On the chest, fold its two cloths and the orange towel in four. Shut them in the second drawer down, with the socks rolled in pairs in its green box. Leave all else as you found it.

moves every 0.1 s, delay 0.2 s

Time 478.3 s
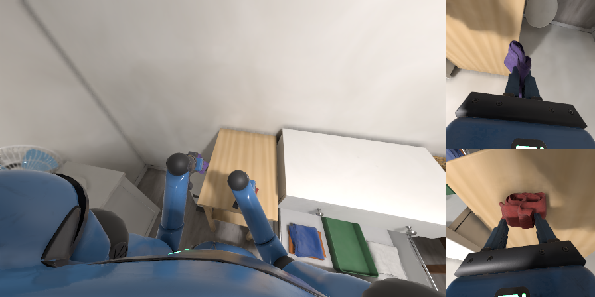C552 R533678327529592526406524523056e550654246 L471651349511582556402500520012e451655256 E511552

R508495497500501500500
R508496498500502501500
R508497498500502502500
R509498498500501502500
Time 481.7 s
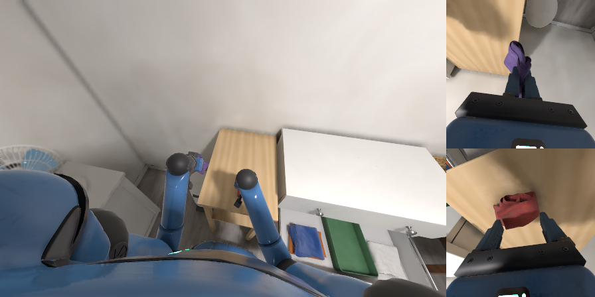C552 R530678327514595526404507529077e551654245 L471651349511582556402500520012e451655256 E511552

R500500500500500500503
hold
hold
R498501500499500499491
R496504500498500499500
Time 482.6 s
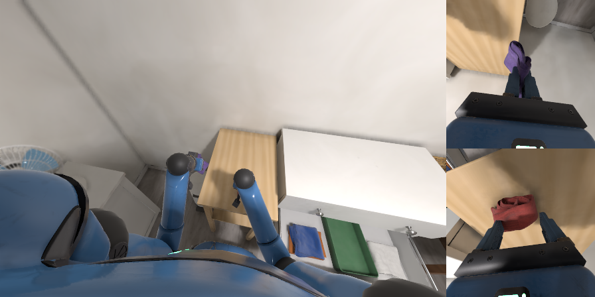C552 R529681327516596524405509529072e551654245 L471651349511582556402500520012e451655256 E511552

R501509499
R500503500
hold
R500500500500500501490
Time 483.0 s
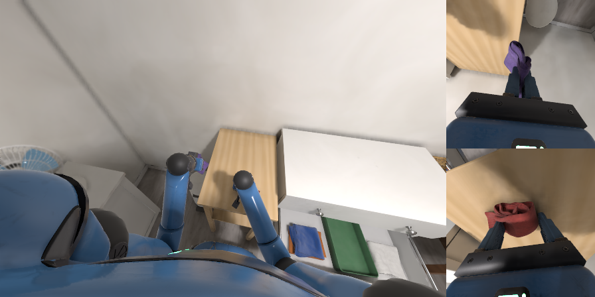C552 R529686327516596522405509529072e551654245 L471651349511582556402500520012e451655256 E511552

R500500500500500501490
R500500500500500500490
hold
hold
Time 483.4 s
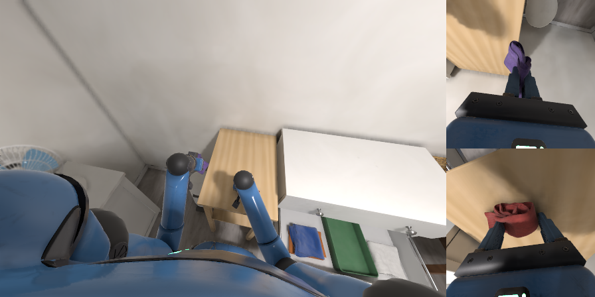C552 R529686327515596522405508529072e551654245 L471651349511582556402500520012e451655256 E511552

R500501500500500500503
R500501500500500500494
R500500500500500500490
R501500500500500500490
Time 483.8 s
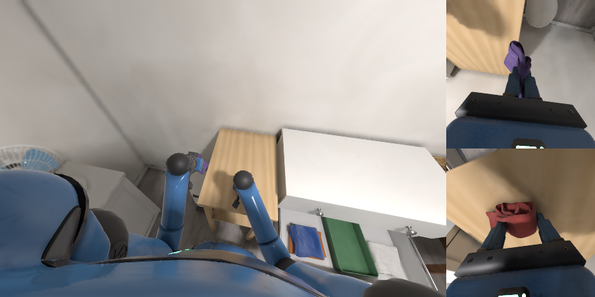C552 R529686327516596522405509529065e551654245 L471651349511582556402500520012e451655256 E511552

R501501500500500501490
R501501500
R501500500500500500490
R501501499500500500490
R501501500500500500490
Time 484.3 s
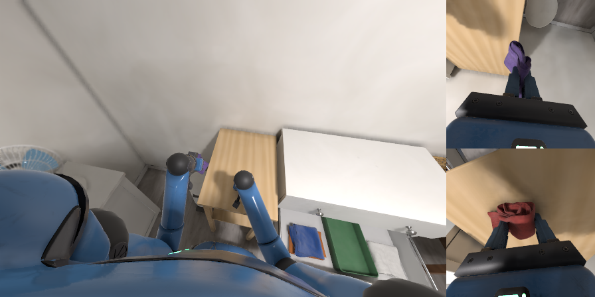C552 R529686327515596522405509529055e551654245 L471651349511582556402500520012e451655256 E511552

R501501500500500500490
R501501500500500500490 L500500500
R501502499500500500490
R501502499500500500493
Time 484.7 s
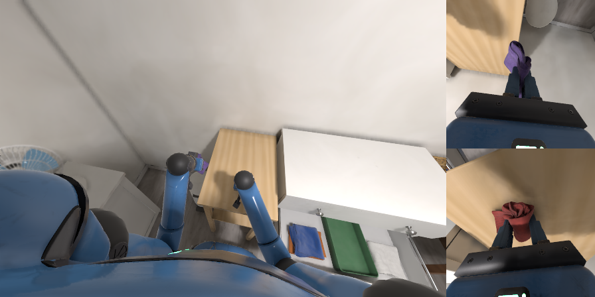C552 R530686327516596522405509529029e551654245 L471651349511582556402500520012e451655256 E511552

R502502500500500500490
R502502500500500501490
R501502500500500501490
R501502500500500500491
